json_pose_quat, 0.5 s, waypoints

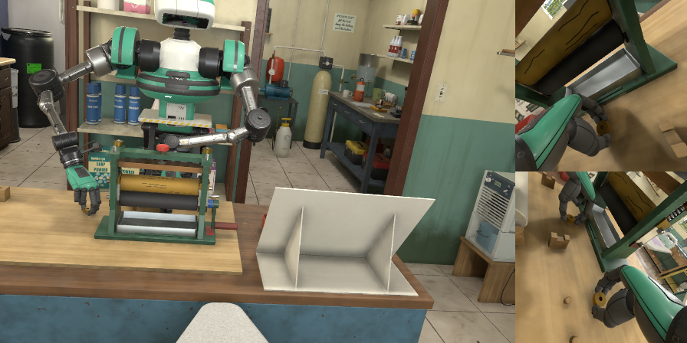R 471 -230 26, 1 -1 -100, 70 71 0, 24, tips 14 28 124, 24 65 125, 6 67 125, -10 43 56, -22 42 51. L 458 6 27, 0 0 -100, -98 -18 0, 24, tips 15 -27 124, 25 -65 126, 6 -67 125, -10 -43 56, -22 -42 51. Base. Camera 1789 88 630, -94 14 -31, 11 99 12
{"right": {"position": [0.471, -0.230, 0.026], "rotation": [0.007, 0.379, 0.926, -0.002], "gripper": 0.024, "thumb": [0.014, 0.028, 0.124], "index": [0.024, 0.065, 0.125], "middle": [0.006, 0.067, 0.125], "ring": [-0.010, 0.043, 0.056], "little": [-0.022, 0.042, 0.051]}, "left": {"position": [0.458, 0.006, 0.027], "rotation": [0.002, 0.767, -0.641, 0.000], "gripper": 0.024, "thumb": [0.015, -0.027, 0.124], "index": [0.025, -0.065, 0.126], "middle": [0.006, -0.067, 0.125], "ring": [-0.010, -0.043, 0.056], "little": [-0.022, -0.042, 0.051]}, "base": [0.000, 0.000, 0.000]}

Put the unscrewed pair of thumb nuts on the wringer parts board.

{"right": {"position": [0.471, -0.230, 0.025], "rotation": [0.006, 0.379, 0.925, -0.002], "gripper": 0.049, "thumb": [0.015, 0.013, 0.124], "index": [0.024, 0.077, 0.125], "middle": [0.006, 0.076, 0.125], "ring": [-0.010, 0.040, 0.062], "little": [-0.021, 0.040, 0.057]}, "left": {"gripper": 0.041, "thumb": [0.015, -0.019, 0.124], "index": [0.024, -0.074, 0.126], "middle": [0.006, -0.074, 0.125], "ring": [-0.010, -0.041, 0.063], "little": [-0.021, -0.039, 0.057]}}
